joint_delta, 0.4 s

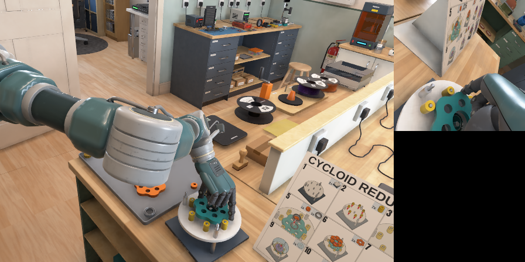R joints 95 75 -118 107 -127 90 -56, 436 -456 101, -6 0 -100, 8 -100 0, 59, tips 15 -1 125, 16 100 126, 7 45 63, -10 43 56, -22 42 51. Torso joints 774. Base. Camera -46 -775 659, 65 56 -51, 70 -70 12

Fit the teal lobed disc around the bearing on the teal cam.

R484491496490495485512485t502535498i501467502m500499500r500500500l501499501
